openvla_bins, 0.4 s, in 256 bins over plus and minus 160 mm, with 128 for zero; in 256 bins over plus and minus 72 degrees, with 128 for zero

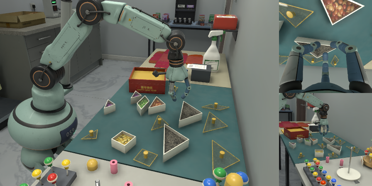R 170 13 973, 10 88 47, 58 -44 69, 32, tips 0 -24 146, 21 12 147, -21 12 147. Base. Camera 537, 0 -90 -44

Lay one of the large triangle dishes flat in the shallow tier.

137 152 121 125 141 135 59 128 128 128 128 128 128 128 128 128 128 128 128
